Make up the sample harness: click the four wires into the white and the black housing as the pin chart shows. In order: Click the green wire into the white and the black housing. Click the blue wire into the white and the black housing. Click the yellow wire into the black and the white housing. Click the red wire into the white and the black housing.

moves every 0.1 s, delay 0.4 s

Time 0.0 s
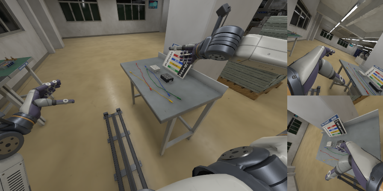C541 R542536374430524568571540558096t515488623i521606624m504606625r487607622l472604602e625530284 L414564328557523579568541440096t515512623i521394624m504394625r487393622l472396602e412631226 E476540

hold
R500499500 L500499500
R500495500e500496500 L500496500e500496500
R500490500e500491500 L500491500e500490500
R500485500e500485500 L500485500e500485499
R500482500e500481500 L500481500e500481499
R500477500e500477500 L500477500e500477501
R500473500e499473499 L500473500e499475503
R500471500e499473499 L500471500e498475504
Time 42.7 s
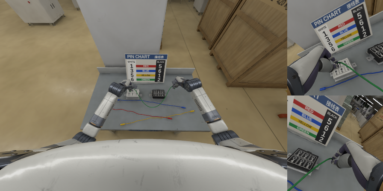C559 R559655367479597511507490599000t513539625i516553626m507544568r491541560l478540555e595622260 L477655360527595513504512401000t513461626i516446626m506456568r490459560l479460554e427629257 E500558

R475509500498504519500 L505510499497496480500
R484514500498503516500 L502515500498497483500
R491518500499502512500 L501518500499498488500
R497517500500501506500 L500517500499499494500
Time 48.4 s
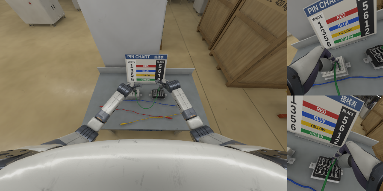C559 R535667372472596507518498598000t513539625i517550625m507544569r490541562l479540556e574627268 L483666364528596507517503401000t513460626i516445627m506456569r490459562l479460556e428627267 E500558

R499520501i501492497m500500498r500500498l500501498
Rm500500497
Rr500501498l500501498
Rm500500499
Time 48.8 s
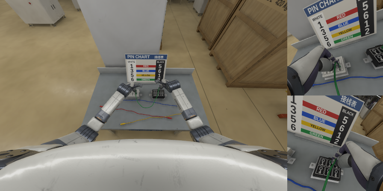C559 R535667372472596507518498598000t513539625i517550625m507544569r490541562l479540556e574627268 L483666364528596507517503401000t513460626i516445627m506456569r490459562l479460556e428627267 E500558

Rt501512497
Rr499500499
hold
hold
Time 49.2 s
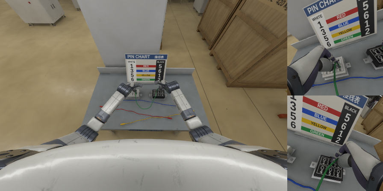C559 R534670371472596506518499598000t514540626i517549625m507544566r490541560l479541554e573627267 L483666363528596507517502401000t513461626i516446626m506456569r490459562l479460556e428627266 E500558

L499512498t502488496i502511496
L499509498t502487496i502512496m500500498r500500498l500500498
L499505498
L499502499m500500497r500500497
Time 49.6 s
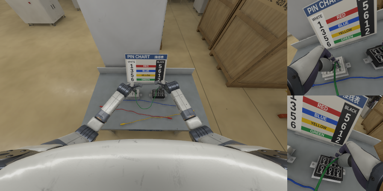C559 R534670371472596506518499598000t514540626i517549625m507544565r490542558l478541553e573627267 L483666363528596507517502401000t513461626i516446626m506456569r490459562l479460556e428627266 E500558

L499501499m500499498r500499498l500499498
L499500499
L500500499
Lm500500499
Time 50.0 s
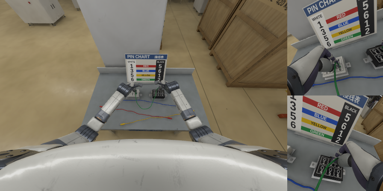C559 R534670371472596506518499598000t514539626i517549625m507544565r490542558l478541553e573627266 L483666363528596506517502401000t513461626i516446626m506456568r490459560l479460555e428627266 E500558

L500501500
hold
hold
hold
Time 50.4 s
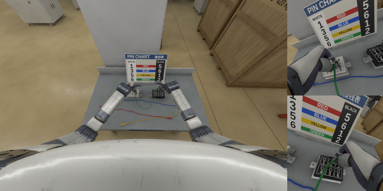C559 R534670371472596505518500598000t514539626i517549625m507544565r490542558l478541553e573627266 L483665362527596505517501401000t513461626i516446626m506456566r490458559l478459553e428627265 E500558

R503503500i501494498
R503502500t501506498i500499500m500500502r500500501l501499501
R503500500t501495499i499510501m500500506r500499505l500500503
R503499500t501488498i498517500m500499508r500499504l501499505
Rt501487498i498518500m499499508l500499504
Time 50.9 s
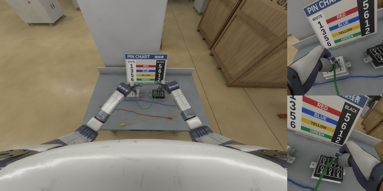C559 R534670371472596505518500598000t514539626i517549625m507544565r490542558l478541553e573627266 L483665362527596505517501401000t513461626i516446626m506456565r490458559l478459553e428627265 E500558

Rt500490499i498516497m499500507r500500502l500500502
Ri499508498r500500502l500500502
Ri500502500m500501501 Li502511497
Ri500498501m500500499r500500502 Lt502489497i501510497m500500501l501500501
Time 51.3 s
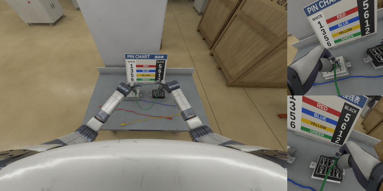C559 R534669370472596505518500598003t515533625i516559627m507543570r490541562l478540557e573627266 L483665362527596505517501401000t513461626i516446626m506456565r490458559l478459553e428627265 E500558

Rm500500499l501499501 Lm500500502r500500501
Li501509497r500501501
Rr500499501 Ll500501501
Lt503487497i502510497
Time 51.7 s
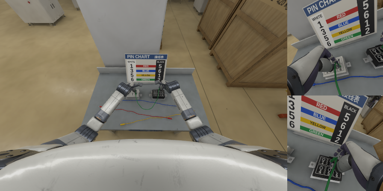C559 R535670370473596505518500598016t515526624i515570625m506543575r490541564l478540559e573627266 L482665362527596505517500401000t513462626i517446626m506456565r490458559l478459553e428627265 E500558

Li502511496
Lt502486496i502512496m500500499r500499499l500499499
hold
R500500500
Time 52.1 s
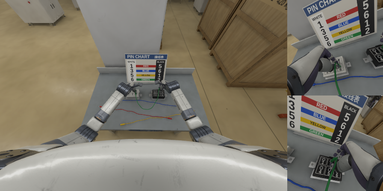C559 R534670370473596505518500598015t515526624i515568625m506543574r490541566l479539560e573627266 L482665362527596505517500401000t513461626i516446626m506456567r490459560l479459554e428627265 E500558

R501498500 Lm500500499
R502495500
R503493500 Lr500500499
R503492500
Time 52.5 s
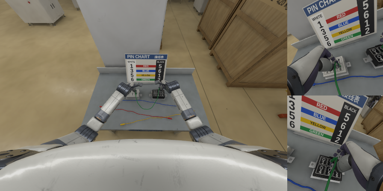C559 R534670370473596505518500598015t515526624i515568625m506543574r490540566l479539560e573627266 L483665362527596505517500401000t513461626i516445626m506456566r490458559l478459553e428627265 E500558

R502494500
hold
hold
R500500501500500499500
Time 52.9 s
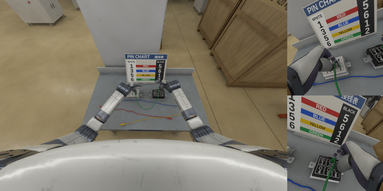C559 R535668370473596505518500598015t515526624i515568625m506543574r490540566l479539560e573627266 L482665362527596505517500401000t513461626i516445626m506456566r490458559l478459553e428627265 E500558

hold
hold
R501497500t500504500i500496500
R502495500
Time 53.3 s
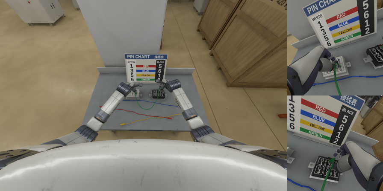C559 R536667370473596505518500598015t515526624i515568625m506543574r490540566l479539560e574627266 L482665362527596505517500401000t513461626i516445626m506456566r490458558l478459553e428627265 E500558

R502495500t500504500i500496500
Rt500504500i500496500e504498502
Rt500504500i500496500
Ri500496500
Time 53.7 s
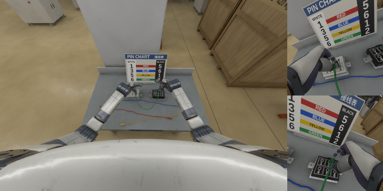C559 R536666370473596505518500598012t515527624i515566625m506543574r490540566l479539560e574627266 L482665362527596505517500401000t513461626i516445626m506456566r490458558l478459553e428627265 E500558

Rt500504500i501495500
Rt500504500i501495500
Rt500504500i501495500
Rt500504500i500495500
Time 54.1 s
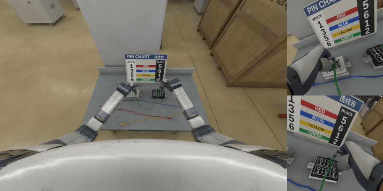C559 R536665370473596505518500598005t515532624i515561625m506543574r490540566l479539560e575626267 L482665362527596505517500401000t513461626i516445626m506456566r490458558l478459553e428627265 E500558

Rt500504500i500495500
Rt499504500i500495500
R498500500t500505500i501494499
R496500499t500506499i501497499
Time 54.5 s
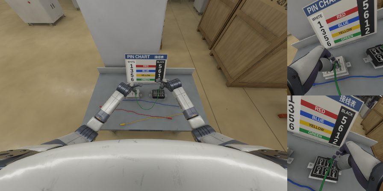C559 R536665370473596505518500598000t515537624i517556626m506543574r490540566l479539560e575626267 L482665362527596505517500401000t513461626i516445626m506456566r490458558l478459553e428627265 E500558

R494501499t500508499
R494501498t500507498i501493498m500500499r500500499l500500499
R496503499t500510497i501490497m500500497r500500497l500500498
R498505499l501500497
